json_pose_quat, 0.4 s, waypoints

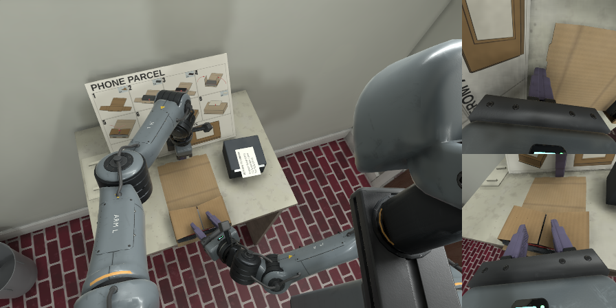R 354 164 848, 67 55 -50, 64 -77 0, 46. L 590 243 813, -1 4 -100, -96 -28 0, 0. Base. Camera 94 154 1826, 45 -7 -89, 0 -100 8
{"right": {"position": [0.354, 0.164, 0.848], "rotation": [0.171, -0.814, -0.291, -0.472], "gripper": 0.046}, "left": {"position": [0.590, 0.243, 0.813], "rotation": [0.011, -0.800, 0.600, 0.015], "gripper": 0.000}, "base": [0.000, 0.000, 0.000]}

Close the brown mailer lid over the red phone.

{"right": {"position": [0.353, 0.162, 0.844], "rotation": [0.168, -0.817, -0.292, -0.468]}, "left": {"position": [0.584, 0.242, 0.818], "rotation": [-0.010, -0.800, 0.599, -0.013]}}
